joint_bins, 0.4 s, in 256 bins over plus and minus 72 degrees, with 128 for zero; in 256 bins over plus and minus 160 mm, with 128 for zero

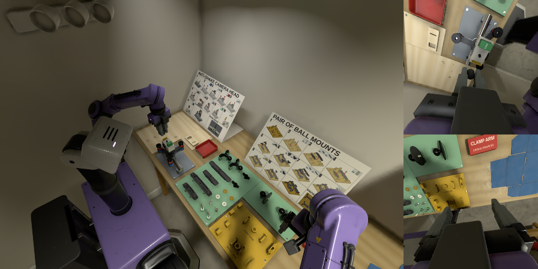R joints 169 68 41 98 56 151 141, 401 -409 228, 0 0 -100, 0 -100 0, 94. L joints 149 70 70 121 2 -143 32, 342 272 192, 0 1 -100, -98 -20 0, 18. Torso joints 619. Base. Camera 102 -371 811, 42 57 -70, 79 -61 -2

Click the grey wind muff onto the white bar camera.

128 128 128 128 128 128 128 255 122 123 134 133 122 139 116 33 128 128 128 128
